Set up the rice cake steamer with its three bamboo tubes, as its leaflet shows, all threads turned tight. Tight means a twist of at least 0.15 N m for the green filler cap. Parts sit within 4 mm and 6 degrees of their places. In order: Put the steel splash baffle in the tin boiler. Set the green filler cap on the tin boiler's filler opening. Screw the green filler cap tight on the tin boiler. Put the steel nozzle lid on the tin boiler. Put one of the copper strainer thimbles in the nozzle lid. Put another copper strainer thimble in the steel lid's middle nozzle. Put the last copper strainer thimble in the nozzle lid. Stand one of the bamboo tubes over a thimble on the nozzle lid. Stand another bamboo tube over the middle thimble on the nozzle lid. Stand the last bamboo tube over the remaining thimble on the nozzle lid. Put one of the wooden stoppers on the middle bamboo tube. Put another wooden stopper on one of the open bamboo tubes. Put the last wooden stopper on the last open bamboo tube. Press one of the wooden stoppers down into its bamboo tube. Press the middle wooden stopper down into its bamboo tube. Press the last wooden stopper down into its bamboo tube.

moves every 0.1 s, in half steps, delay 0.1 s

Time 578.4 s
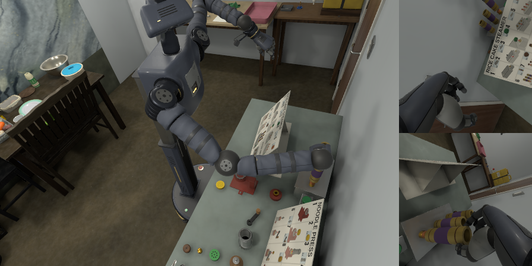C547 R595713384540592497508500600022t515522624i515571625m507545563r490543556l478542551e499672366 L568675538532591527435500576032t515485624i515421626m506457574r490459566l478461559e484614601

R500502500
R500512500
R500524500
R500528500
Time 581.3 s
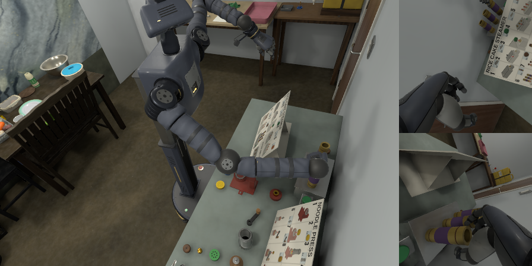C547 R595727384540592498508499600033t514514624i515580625m507544569r490541561l478539555e500675371 L568675538532591527435500576032t515485624i515421626m506457574r490459566l478461559e484614601

R497450498500512500500m500500504r500500502
R476438493500522500500r500500502l501500502e456504453
R454440484500530500500t501501500i500499500r500499503l501500502e432510438
R433460476501534498500t501506500i500495500r500499501
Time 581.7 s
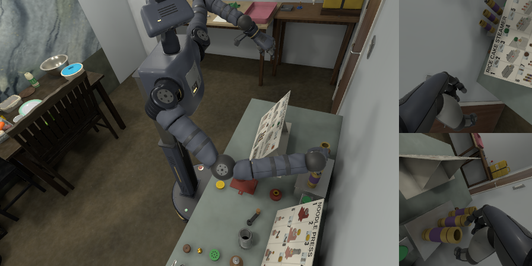C547 R592716383540592492520500598034t514514624i515580625m507544574r490541564l479539558e495675365 L568675538532591527435500576032t515485624i515421626m506457574r490459566l478461559e484614601

R420480471501534498500t501501500i500499500r500499501l500500501
R414492469500536500500t500506500i500494500
R412498471500536500500t500498500i500501500
R412500471502536501500
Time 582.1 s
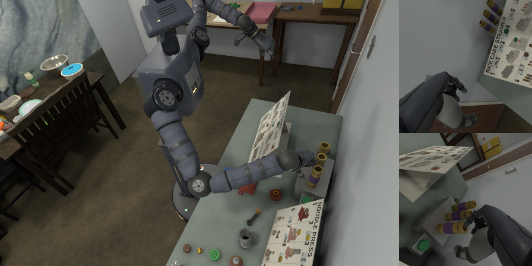C547 R574712376537591482545500589027t515518624i515576626m507544574r490540566l479539559e474679352 L568675538532591527435500576032t515485624i515421626m506457574r490459566l478461559e484614601

R411500470502536501500t500497500
R412500468500536500500
R413500467500536500500
R413504467500536500500
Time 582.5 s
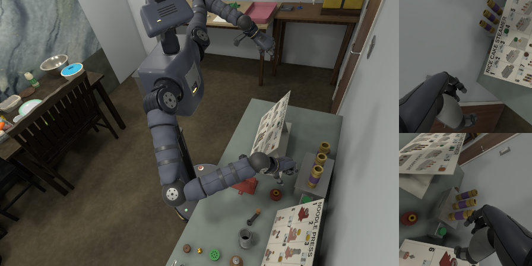C547 R554712369531591472568499573031t515515624i515578625m507544574r490540566l479539559e452677344 L568675538532591527435500576032t515485624i515421626m506457574r490459566l478461559e484614601

R413508467499536502500
R416514469499536502500
R418520470502538501500
R418526470502538501500
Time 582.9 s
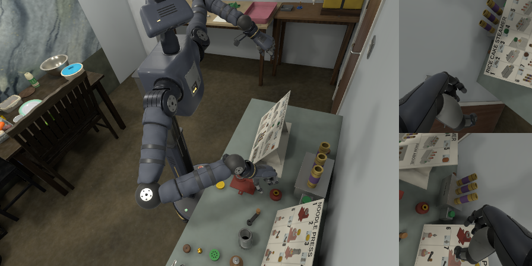C547 R535714361522591465585499552031t515515624i515578625m507544574r490540566l479539559e432668339 L568675538532591527435500576032t515485624i515421626m506457574r490459566l478461559e484614601

R421532469499536502500
R422540470499536502500e443470506
R421544472500538500500e440492518
R421548472499538502500e433514530
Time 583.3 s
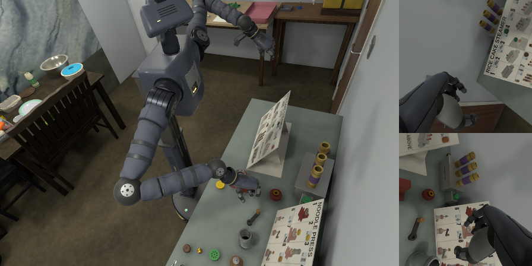C547 R517721354512591460596499527031t515515624i515578625m507544574r490540566l479539559e417658338 L568675538532591527435500576032t515485624i515421626m506457574r490459566l478461559e484614601

R421548469499536502500e431530545
R421546469499536502500
R418546470499538502500
R421546469499538502500
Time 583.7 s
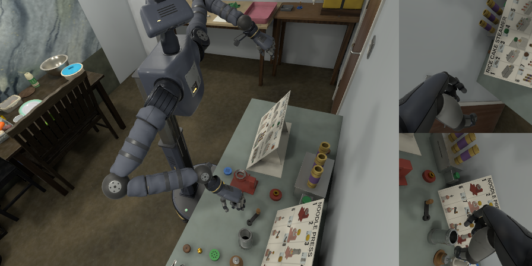C547 R500731348500591459600499499031t515515624i515578625m507544574r490540566l479539559e402663348 L568675538532591527435500576032t515485624i515421626m506457574r490459566l478461559e484614601

R422546470499536502500
R424546471499536502500
R425546469499536502500
R423546468500536500500e463522562
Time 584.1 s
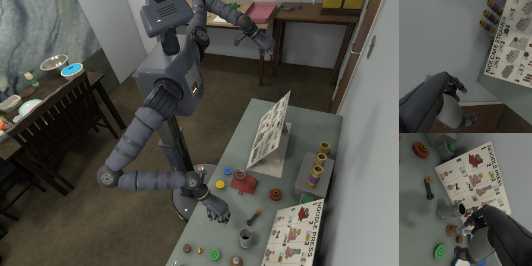C547 R482741341488591460596500471031t515515624i515578625m507544574r490540566l479539559e389671363 L568675538532591527435500576032t515485624i515421626m506457574r490459566l478461559e484614601

R423546468500536500500e469520560
R423546468499536502500e474522559
R423544468499538502500e481524559
R422544470499538502500e486524555
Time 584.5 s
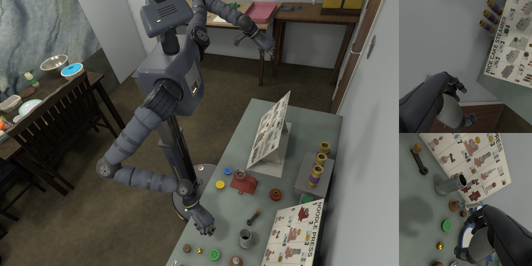C547 R464751334477591465584500446031t515515624i515578625m507544574r490540566l479539559e382675376 L568675538532591527435500576032t515485624i515421626m506457574r490459566l478461559e484614601

R425546469497536501500e492524549
R428548469498534499500e499526544
R433548472500532500500e505526538
R456546481499524502500e512528526
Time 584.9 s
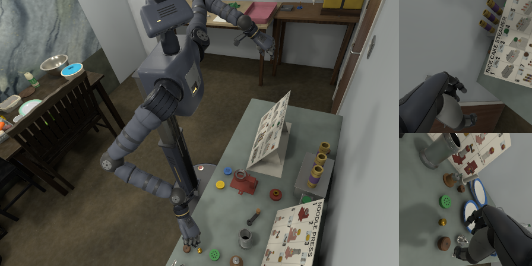C547 R448762327469591472567500425031t515515624i515578625m507544574r490540566l479539559e380680387 L568675538532591527435500576032t515485624i515421626m506457574r490459566l478461559e484614601

R480540490499516502500
R494524499500508500500
hold
R500500500
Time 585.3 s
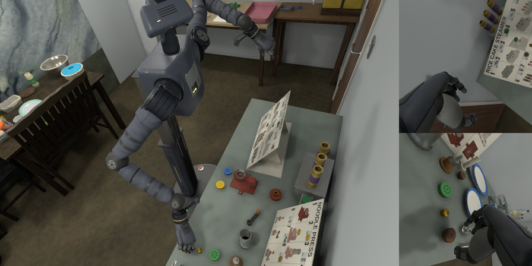C547 R443769326466591476558500419031t515515624i515578625m507544574r490540566l479539559e383686391 L568675538532591527435500576032t515485624i515421626m506457574r490459566l478461559e484614601

hold
hold
hold
R500516500t500503500i500497500
R499534502t500508499i500493499m500500498r500500498l500500499
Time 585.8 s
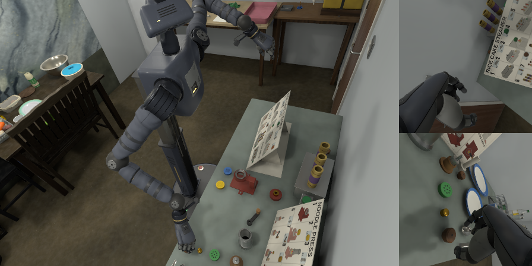C547 R443769326466591475558500419031t515515624i515578625m507544574r490540566l479539559e383686391 L568675538532591527435500576032t515485624i515421626m506457574r490459566l478461559e484614601

R499540502t500503500i500498500m500499500r499500500l501500500
R500534500t500506499i500494499m500499499r500500499l500500499
R502526501t500503500i500496500m500500502r500500501l500500501
R500518500
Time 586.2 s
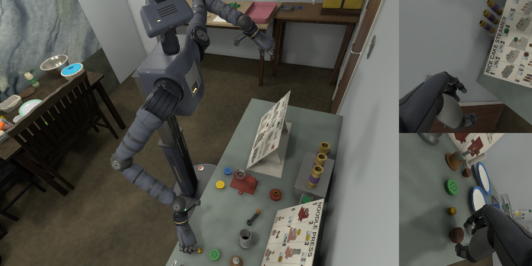C547 R443776326466591475559500419023t515520624i515573625m507543573r490540565l479539559e386690393 L568675538532591527435500576032t515485624i515421626m506457574r490459566l478461559e484614601

R500510500t500498501i500500501
Rt500502500i500498500m500500499l501500500
Rt501507499i501493499m500500497r500500498l501501498
Rt501511498i501489498r500500497
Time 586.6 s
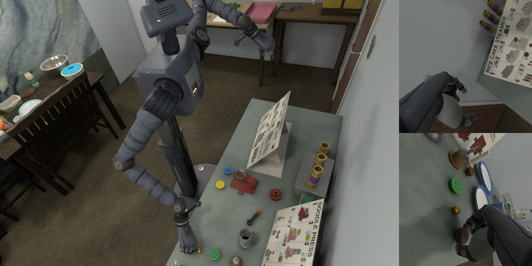C547 R443779326466591475559500419020t515522624i515570625m507544574r490540566l479539559e387691394 L568675538532591527435500576032t515485624i515421626m506457574r490459566l478461559e484614601

Rm500500497l501500497
Rm500500497r500500497l501500497
R500494500t500510498m500500497r500500497
R505474503500498500500m500500497r500500497l500500498
R514454511500494500500m500500497r500500497l500500498
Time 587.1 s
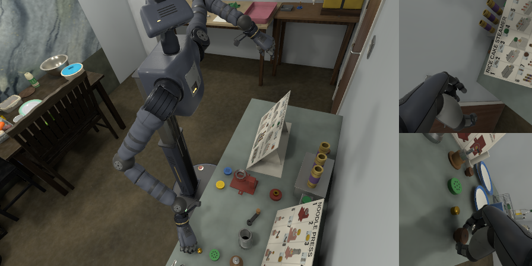C547 R443778326466591475559500419019t515523624i515569625m507544569r490540561l479540555e387691394 L568675538532591527435500576032t515485624i515421626m506457574r490459566l478461559e484614601

R539448528500484500500
R563452547500474500500m500500497r500501497l500501498e490482482
R578458556500468500500
R580462557500468500500
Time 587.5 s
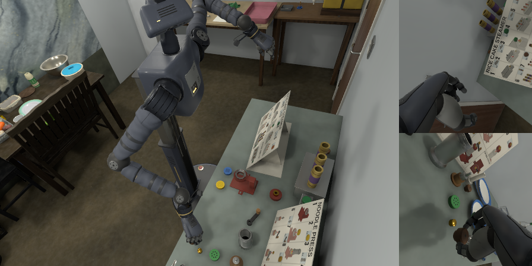C547 R453767333470591470570500428018t515523624i515569625m507544565r490540558l479540553e383687391 L568675538532591527435500576032t515485624i515421626m506457574r490459566l478461559e484614601

R581464555500468500500m500501498r499501499l500501499
R580466557500466500500
R580468557502466501500e522504464
R580466557502468501500r500502499l500501499e527506458
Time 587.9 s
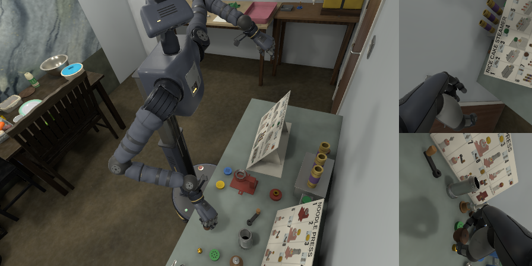C547 R472759346478590463586500448019t515523624i515569625m507545563r490541557l478541552e385687387 L568675538532591527435500576032t515485624i515421626m506457574r490459566l478461559e484614601

R580466557500468500500
R581466555501466498500
R581466555501466498500
R578466556500468500500
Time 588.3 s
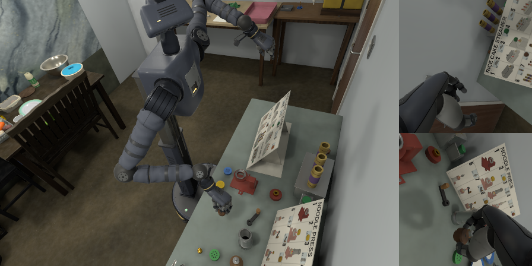C547 R490751358488590459596500471019t515523624i515569625m507545563r490543556l478542551e393689379 L568675538532591527435500576032t515485624i515421626m506457574r490459566l478461559e484614601

R580466557502468501500
R581466555503466499500
R581466551501466498500
R584464546500466500500
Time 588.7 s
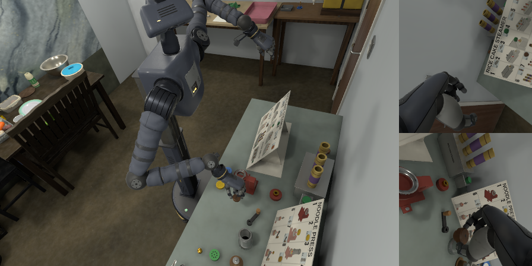C547 R508744370498590457600500496019t515523624i515569625m507545563r490543556l478542551e405695372 L568675538532591527435500576032t515485624i515421626m506457574r490459566l478461559e484614601

R588464541502468501500
R590466537503468499500
R590466533501466498500
R592464529501466498500
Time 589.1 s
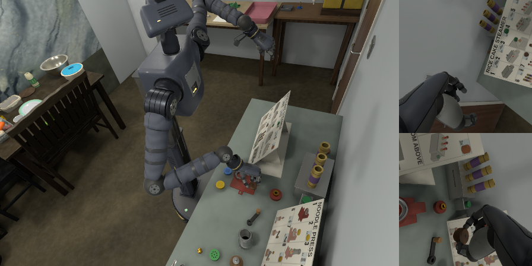C547 R528736379509591458598501521019t515523624i515569625m507545563r490543556l478542551e424699366 L568675538532591527435500576032t515485624i515421626m506457574r490459566l478461559e484614601

R594464526501466498500
R593466523501466498500
R593466523503468499500
R594466526502468501500
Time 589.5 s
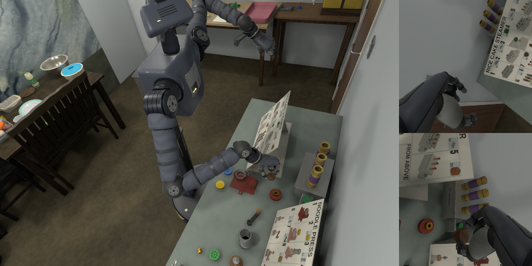C547 R549729385519590462589500546019t515523624i515569625m507545563r490543556l478542551e444698362 L568675538532591527435500576032t515485624i515421626m506457574r490459566l478461559e484614601

R594464526500466500500
R594464526501466498500
R593464523501468498500
R593464523501468498500
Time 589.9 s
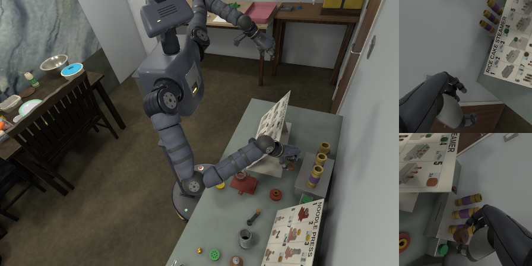C547 R570721391528591468575501566019t515523624i515569625m507545563r490543556l478542551e466694362 L568675538532591527435500576032t515485624i515421626m506457574r490459566l478461559e484614601

R593466523501466498500
R593466523500466500500
R593468523500468500500
R586474524501468498500
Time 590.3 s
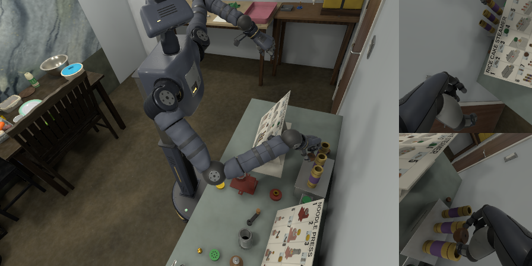C547 R592713396535591476556501583019t515523624i515569625m507545563r490543556l478542551e486686366 L568675538532591527435500576032t515485624i515421626m506457574r490459566l478461559e484614601

R562492516501476498500
R535508507500484500500
R513510501500492500500
hold
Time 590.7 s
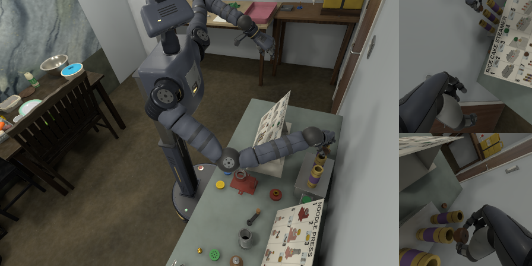C547 R604712400538591482541500591019t515523624i515569625m507545563r490543556l478542551e501678374 L568675538532591527435500576032t515485624i515421626m506457574r490459566l478461559e484614601

hold
hold
hold
hold
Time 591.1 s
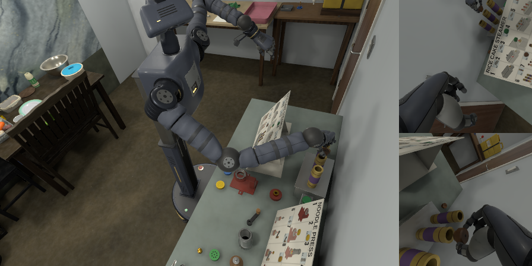C547 R604713400538591483541500591019t515523624i515569625m507545563r490543556l478542551e501677374 L568675538532591527435500576032t515485624i515421626m506457574r490459566l478461559e484614601

R499514502501500498500
R499528502
R500528500501500498500
R500520500
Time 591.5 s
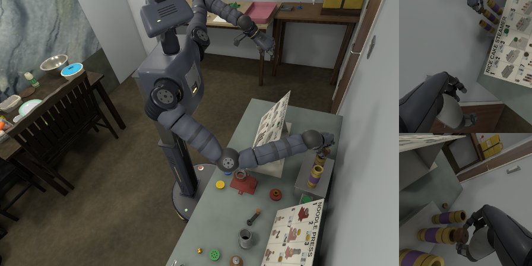C547 R604716400539591483541499591019t515523624i515569625m507545563r490543556l478542551e500679375 L568675538532591527435500576032t515485624i515421626m506457574r490459566l478461559e484614601

R499518502
R499518502
R500512500
hold
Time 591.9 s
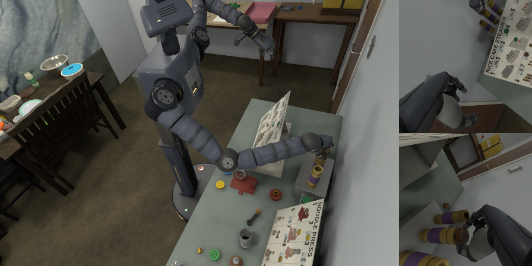C547 R604720400540590483541499591019t514523624i515569625m507545563r490543556l478542551e500680376 L568675538532591527435500576032t515485624i515421626m506457574r490459566l478461559e484614601

Rt503509499
hold
Rt502507499i501493498
R499502497t500503500i500498500
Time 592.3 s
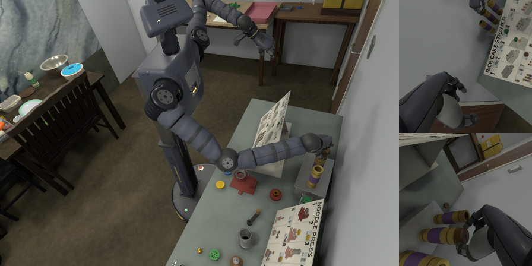C547 R604720400540590483541499591019t515523624i515569625m507545563r490543556l478542551e500680376 L568675538532591527435500576032t515485624i515421626m506457574r490459566l478461559e484614601

R499498497t499500500i500501500
Rt499498499i500502500
Rt500497500i500503500
Rt500496500i500504500
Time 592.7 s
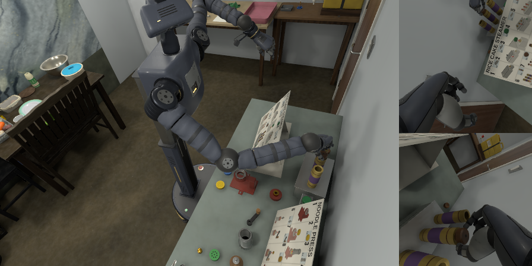C547 R604720400539590483541499591022t514521624i515571625m507545563r490543556l478542551e500680376 L568675538532591527435500576032t515485624i515421626m506457574r490459566l478461559e484614601

Rt500495500i500507500m500499505r500498504l501498503
Rt501496500m500498507r500499503l501497504
Ri500503500m500498507r500498507l500499504
R498496499m499500506l500499502
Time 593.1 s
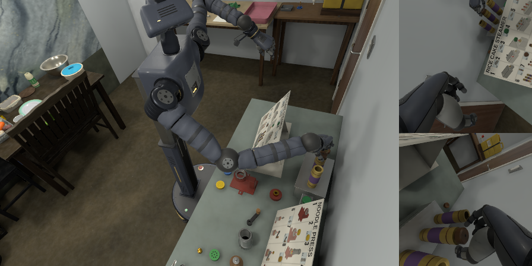C547 R604720400539590483541499591029t514517624i515577625m507543567r490541559l479540553e500680376 L568675538532591527435500576032t515485624i515421626m506457574r490459566l478461559e484614601

R494476494500502500500r500500504l500500502
R485456486500508500500m500501503r500500502
R463454464503518502500r500500502l500500502
R437466441504530505500m500500501
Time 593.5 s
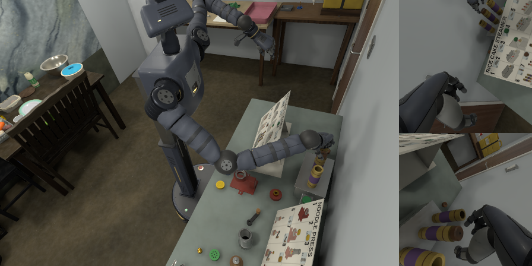C547 R601713398539590482545499589030t515516624i515578625m506543574r490541564l478540556e498680373 L568675538532591527435500576032t515485624i515421626m506457574r490459566l478461559e484614601

R427474431504536505500r500500502l500500502
R425480430504536505500l501500502
R426482428504536505500
R427484431503536507500
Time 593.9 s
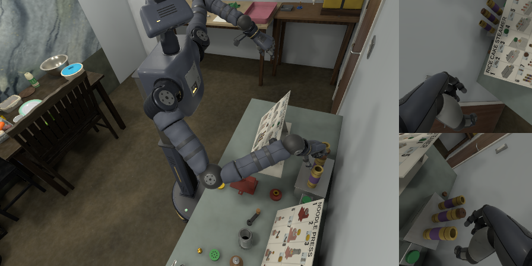C547 R585708383530592476567498574030t515516624i515578625m506543574r490540566l478540559e484682361 L568675538532591527435500576032t515485624i515421626m506457574r490459566l478461559e484614601

R427486431506536506500
R426490428506536506500
R425492427505536503500
R425494427506536501500
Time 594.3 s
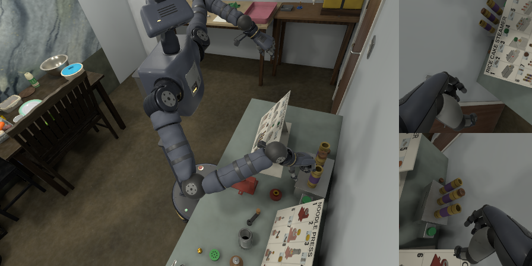C547 R569705367519594472585498553030t515516624i515578625m506543574r490541566l479540559e468682351 L568675538532591527435500576032t515485624i515421626m506457574r490459566l478461559e484614601

R425498427506536501500e422492474
R426500428506536501500
R426500428506536501500
R425498427506536501500
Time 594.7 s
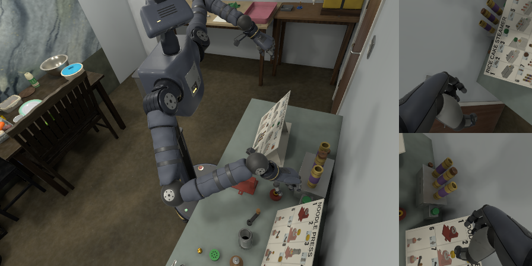C547 R552704351512596473596496527030t515516624i515578625m506543574r490541566l479540559e450680345 L568675538532591527435500576032t515485624i515421626m506457574r490459566l478461559e484614601

R425500427506536501500
R425500427506538501500
R425500427506538501500e427468494
R425500427504536500500e432474501
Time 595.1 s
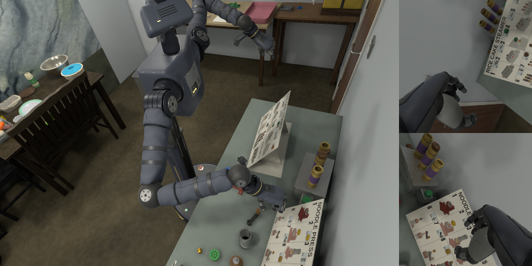C547 R535704334504597476600496499030t515516624i515578625m506543574r490541566l479540559e432673341 L568675538532591527435500576032t515485624i515421626m506457574r490459566l478461559e484614601

R425500427504536500500e437482509
R425500427507536500500e444494516
R426502425507536500500e453508521
R424502424506536501500e462518524
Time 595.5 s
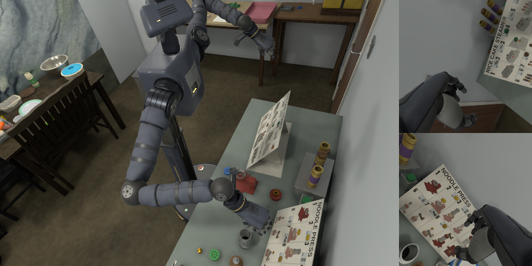C547 R518704319499598481596495472030t515516624i515578625m506543574r490541566l479540559e418669343 L568675538532591527435500576032t515485624i515421626m506457574r490459566l478461559e484614601

R423502426506538501500e470520524
R425504427506538501500
R432514434506536501500
R440526441504536500500
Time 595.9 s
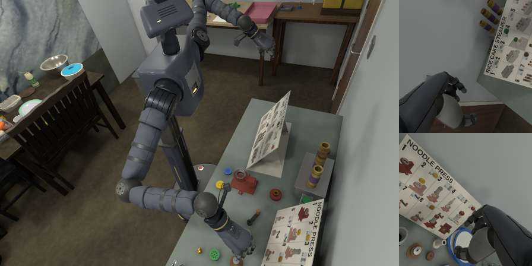C547 R501705303494599487584497446030t515516624i515578625m506543574r490541566l479540559e410673348 L568675538532591527435500576032t515485624i515421626m506457574r490459566l478461559e484614601

R453544453505536499500
R465560465504536498500
R480574479504536498500
R490582489502534497500
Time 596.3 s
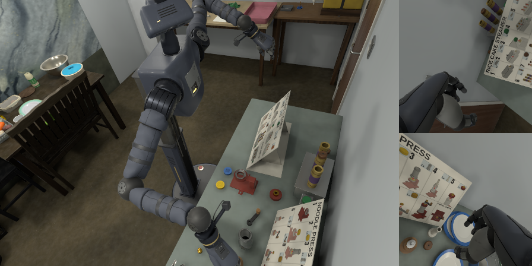C547 R492715294493599492566499425030t515516624i515578625m506543574r490541566l479540559e409678353 L568675538532591527435500576032t515485624i515421626m506457574r490459566l478461559e484614601

R497586498502530497500
R500588500502528497500
R500588500500528496500
R500588500500530496500
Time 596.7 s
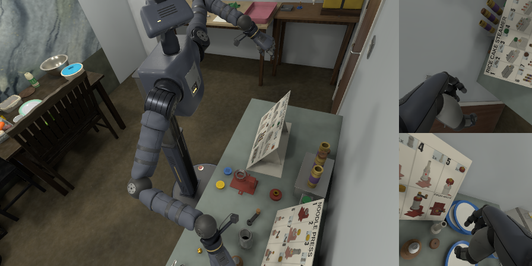C547 R491735293495600496547499412030t515516624i515578625m506543574r490541566l479540559e413688358 L568675538532591527435500576032t515485624i515421626m506457574r490459566l478461559e484614601

R499588502502530497500
R500586500503528495500
R498586499501528494500
R500584500500528496500e542530527
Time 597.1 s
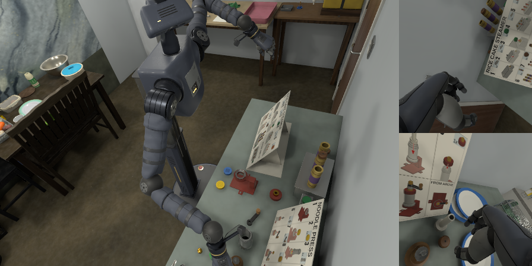C547 R491754293498600499527500404030t515516624i515578625m506543574r490541566l479540559e420698366 L568675538532591527435500576032t515485624i515421626m506457574r490459566l478461559e484614601

R500570500501524498500e540522519
R500552500501518498500e531516514
R500528500499510497500
hold
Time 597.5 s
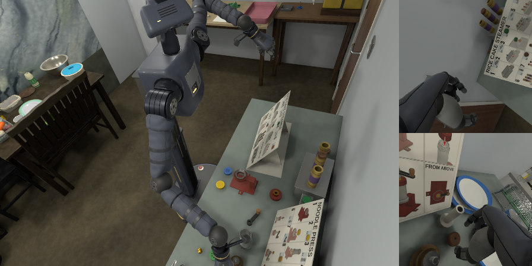C547 R491768293500600500511500401030t515516624i515578625m506543574r490541566l479540559e429703370 L568675538532591527435500576032t515485624i515421626m506457574r490459566l478461559e484614601

R498500499
hold
R500502500i500499500
R500516500t501505500i501495500m500500499r500500499
